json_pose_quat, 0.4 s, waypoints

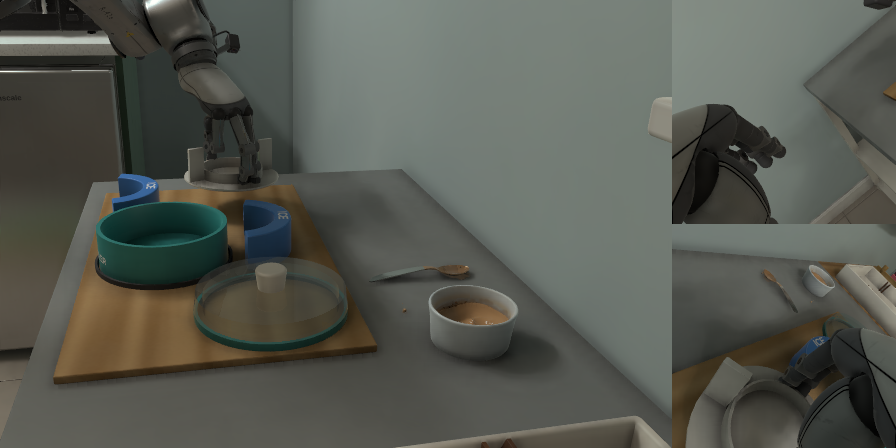R 650 80 836, 0 0 -100, 53 -85 0, 84, tips 11 2 134, 25 104 137, 7 100 135, -11 45 63. L 540 390 957, 0 0 -100, -100 0 0, 104, tips 9 10 133, 25 -112 135, 6 -113 135, -11 -113 131. Base. Camera 696 -894 1118, 11 93 -36, 99 -10 2
{"right": {"position": [0.650, 0.080, 0.836], "rotation": [0.001, 0.962, 0.273, 0.001], "gripper": 0.084, "thumb": [0.011, 0.002, 0.134], "index": [0.025, 0.104, 0.137], "middle": [0.007, 0.100, 0.135], "ring": [-0.011, 0.045, 0.063]}, "left": {"position": [0.540, 0.390, 0.957], "rotation": [0.001, 0.707, -0.707, 0.000], "gripper": 0.104, "thumb": [0.009, 0.010, 0.133], "index": [0.025, -0.112, 0.135], "middle": [0.006, -0.113, 0.135], "ring": [-0.011, -0.113, 0.131]}, "base": [0.000, 0.000, 0.000]}

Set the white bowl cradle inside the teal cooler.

{"right": {"position": [0.620, 0.006, 0.852], "rotation": [0.002, 0.931, 0.365, 0.000], "gripper": 0.069, "thumb": [0.010, 0.017, 0.135], "index": [0.025, 0.103, 0.138], "middle": [0.007, 0.088, 0.135], "ring": [-0.011, 0.046, 0.060]}, "left": {"position": [0.540, 0.389, 0.957], "rotation": [0.000, 0.707, -0.707, -0.001]}}
